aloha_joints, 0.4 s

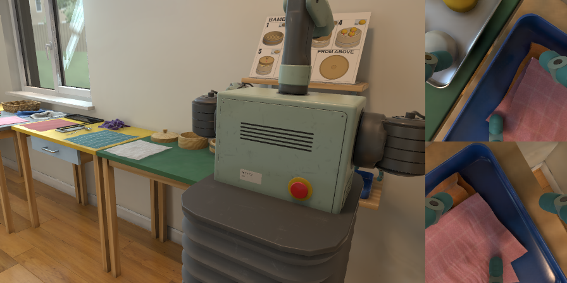R joints 86 23 -96 87 -149 95 12, 636 -131 46, 41 -14 -90, -82 -50 -30, 100, tips 0 -58 147, 50 29 147, -51 29 146. L joints 94 20 -110 86 -139 87 20, 637 142 44, 41 21 -89, 83 -48 27, 100, tips 0 58 147, 50 -29 147, -50 -29 146. Torso joints 289. Base. Camera -596 -187 484, 82 50 -28, 53 -85 3
[1.632, 0.355, -1.928, 1.494, -2.431, 1.524, 0.353, 0.70, 0.000, 0.058, 0.147, 0.050, -0.029, 0.147, -0.050, -0.029, 0.146, 1.493, 0.402, -1.681, 1.512, -2.594, 1.654, 0.206, 0.71, 0.000, -0.058, 0.147, 0.050, 0.029, 0.147, -0.051, 0.029, 0.146, 0.289, 0.000, 0.000, 0.000]

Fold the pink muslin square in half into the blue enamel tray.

[1.629, 0.353, -1.932, 1.495, -2.438, 1.523, 0.358, 0.74, 0.000, 0.058, 0.147, 0.051, -0.029, 0.147, -0.056, -0.033, 0.147, 1.496, 0.398, -1.686, 1.533, -2.601, 1.668, 0.224, 0.71, 0.000, -0.058, 0.147, 0.050, 0.029, 0.147, -0.051, 0.029, 0.146, 0.289, 0.000, 0.000, 0.000]
